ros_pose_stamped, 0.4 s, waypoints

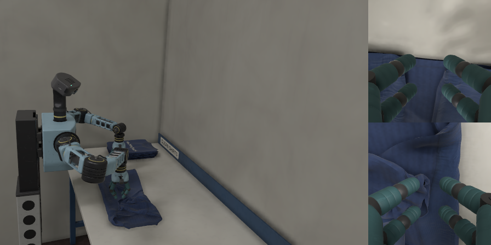R 314 -246 916, 0 1 -100, -99 12 0, 20, tips 18 -18 131, 19 18 131, -19 18 131, -19 -18 131. L 426 272 880, 0 0 -100, 100 -3 0, 28, tips 18 22 131, 19 -22 131, -19 -22 131, -19 22 131. Base. Camera -43 -1719 1750, 41 87 -27, 91 -40 9
right_pose: {position: {x: 0.3145, y: -0.2459, z: 0.9158}, orientation: {x: -0.663, y: 0.748, z: 0.003, w: 0.004}}
right_gripper: {position: 0.0199}
right_thumb: {thumb_x: 0.0182, thumb_y: -0.0180, thumb_z: 0.1311}
right_index: {index_x: 0.0186, index_y: 0.0181, index_z: 0.1310}
right_middle: {middle_x: -0.0186, middle_y: 0.0181, middle_z: 0.1310}
right_ring: {ring_x: -0.0186, ring_y: -0.0183, ring_z: 0.1308}
left_pose: {position: {x: 0.4259, y: 0.2721, z: 0.8803}, orientation: {x: -0.717, y: -0.697, z: 0.001, w: 0.001}}
left_gripper: {position: 0.0282}
left_thumb: {thumb_x: 0.0184, thumb_y: 0.0221, thumb_z: 0.1309}
left_index: {index_x: 0.0186, index_y: -0.0223, index_z: 0.1314}
left_middle: {middle_x: -0.0186, middle_y: -0.0225, middle_z: 0.1310}
left_ring: {ring_x: -0.0186, ring_y: 0.0222, ring_z: 0.1309}
base: {forward: 0.0000, left: 0.0000, turn_left: 0.000}

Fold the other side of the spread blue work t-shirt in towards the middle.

right_pose: {position: {x: 0.3148, y: -0.2459, z: 0.9159}, orientation: {x: -0.663, y: 0.748, z: 0.002, w: 0.003}}
right_gripper: {position: 0.0200}
right_thumb: {thumb_x: 0.0182, thumb_y: -0.0181, thumb_z: 0.1311}
right_index: {index_x: 0.0186, index_y: 0.0176, index_z: 0.1309}
right_middle: {middle_x: -0.0186, middle_y: 0.0181, middle_z: 0.1309}
right_ring: {ring_x: -0.0186, ring_y: -0.0184, ring_z: 0.1308}
left_pose: {position: {x: 0.4324, y: 0.2415, z: 0.8791}, orientation: {x: -0.719, y: -0.695, z: 0.001, w: 0.001}}
left_gripper: {position: 0.0375}
left_thumb: {thumb_x: 0.0184, thumb_y: 0.0271, thumb_z: 0.1309}
left_index: {index_x: 0.0186, index_y: -0.0273, index_z: 0.1314}
left_middle: {middle_x: -0.0186, middle_y: -0.0275, middle_z: 0.1310}
left_ring: {ring_x: -0.0186, ring_y: 0.0272, ring_z: 0.1309}
base: {forward: 0.0001, left: 0.0000, turn_left: 0.000}
